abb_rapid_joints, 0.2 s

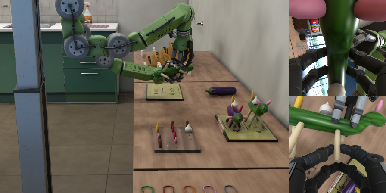R joints -3 7 70 44 140 148 101, 578 -90 266, 9 33 -94, 84 48 25, 4, tips 18 -11 146, 18 10 145, -18 6 145, -18 -4 145. L joints 2 13 17 47 143 -104 100, 566 -23 225, 18 -93 32, -17 29 94, 28, tips 19 22 145, 18 -22 146, -18 -23 146, -18 21 145. Torso joints 779. Base. Camera 142 -1916 646, 14 95 -27, 99 -14 0
T_ROB_R: MoveAbsJ [-2.9,7.0,70.4,43.7,140.4,148.3,100.7], vmax, fine, tool0;
T_ROB_R: g_MoveTo 4.3;
T_ROB_R: Set_thumb [18.1,-10.6,145.7];
T_ROB_R: Set_index [18.4,9.7,145.2];
T_ROB_R: Set_middle [-18.4,5.8,145.4];
T_ROB_R: Set_ring [-18.4,-3.8,145.4];
T_ROB_L: MoveAbsJ [1.7,12.6,16.6,47.2,143.1,-103.8,100.1], vmax, fine, tool0;
T_ROB_L: g_MoveTo 28.4;
T_ROB_L: Set_thumb [18.8,21.9,145.2];
T_ROB_L: Set_index [18.4,-22.4,145.6];
T_ROB_L: Set_middle [-18.4,-22.8,145.6];
T_ROB_L: Set_ring [-18.4,21.5,145.5];
Set_torso [779.2];
Set_base [0.0,0.0,0.0];

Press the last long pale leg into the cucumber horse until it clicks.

T_ROB_R: MoveAbsJ [-3.6,6.3,69.5,44.8,141.0,147.4,101.8], vmax, fine, tool0;
T_ROB_R: g_MoveTo 0.0;
T_ROB_R: Set_thumb [18.0,10.7,134.1];
T_ROB_R: Set_index [18.4,-20.6,126.8];
T_ROB_R: Set_middle [-18.4,-23.6,125.8];
T_ROB_R: Set_ring [-18.4,25.8,124.9];
T_ROB_L: MoveAbsJ [1.3,12.5,16.9,47.5,143.0,-103.3,100.1], vmax, fine, tool0;
T_ROB_L: g_MoveTo 13.7;
T_ROB_L: Set_thumb [18.9,0.5,136.5];
T_ROB_L: Set_index [17.4,9.1,131.6];
T_ROB_L: Set_middle [-19.4,8.6,131.6];
T_ROB_L: Set_ring [-19.4,-11.1,129.9];
